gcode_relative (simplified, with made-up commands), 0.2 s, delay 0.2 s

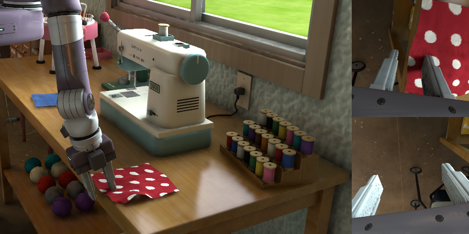R 404 -101 1009, 0 0 -100, 0 100 0, 94. L 406 190 758, 5 24 -97, 17 95 25, 39. Camera 1231 -336 1299, -70 63 -35, 66 75 4

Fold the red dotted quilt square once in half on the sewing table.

T2 G91 G1 X-0.8 Y-4.4 Z-2.5 A6.9 B-1.4 C0.0 S38.0
